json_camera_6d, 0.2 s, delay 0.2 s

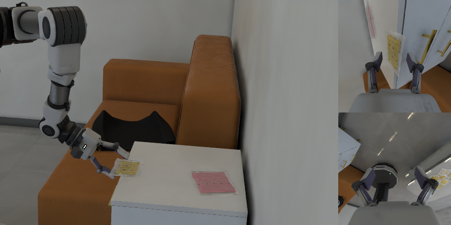R -449 126 1001, -6 95 31, -76 16 -63, 96. L -144 150 1585, 83 55 11, -56 78 29, 62. Camera 643, 6 -95 -30
{"right": {"position": [-0.449, 0.126, 1.001], "rotation": [0.647, 0.269, -0.713, -0.760, 0.155, -0.631], "gripper": 0.096}, "left": {"position": [-0.144, 0.150, 1.585], "rotation": [-0.075, 0.298, -0.952, -0.558, 0.779, 0.288], "gripper": 0.062}}

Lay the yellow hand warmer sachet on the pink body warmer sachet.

{"right": {"position": [-0.449, 0.126, 1.002], "rotation": [0.647, 0.268, -0.714, -0.760, 0.155, -0.631], "gripper": 0.096}, "left": {"position": [-0.145, 0.150, 1.585], "rotation": [-0.075, 0.300, -0.951, -0.558, 0.778, 0.289], "gripper": 0.006}}
